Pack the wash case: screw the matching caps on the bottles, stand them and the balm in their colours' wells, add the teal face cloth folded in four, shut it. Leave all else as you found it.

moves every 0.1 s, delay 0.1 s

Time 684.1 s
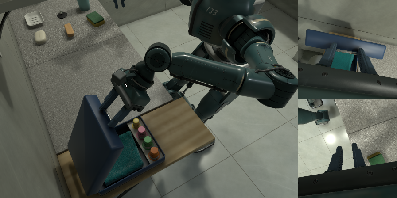C554 R461670512506598483407499462022e501629582 L470642337438571466453500588050e577616341

L535532517505500492500
L534534516505500492500
L531537515505501491500
L530539514504501491500
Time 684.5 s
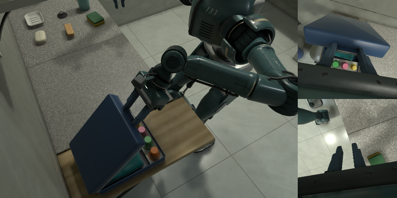C554 R461670512506598483407499462022e501629582 L484655345446579471453500588050e586622339

L527541512504500492500
L525544512505500492500e511511498
L521547510505500490500
L517549508505500490500
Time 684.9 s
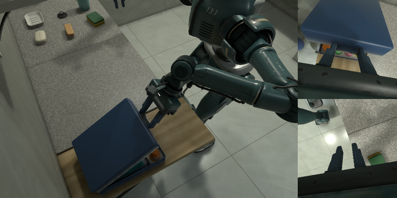C554 R462670512506598483407499462022e501630582 L495671350453585475453500588050e591628338

L513547506505500491500
L509543504504500492500
L505536502503500493500
L502529501503500495500
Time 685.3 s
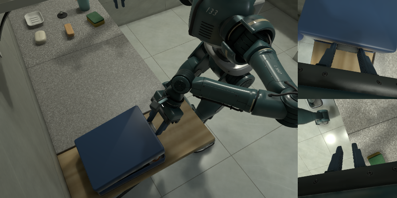C554 R462670512506598483407499462022e501630582 L500689353462590480453500588050e591632337

L500521500502500496500
L499515499501500497500
L499508499
L498505499
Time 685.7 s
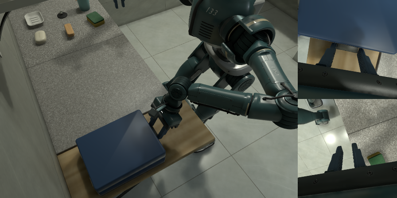C554 R462670512506598483407499462022e501629582 L501695353465592481453500588050e590633337

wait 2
L498506499
L498508498
L498511498
L498513498
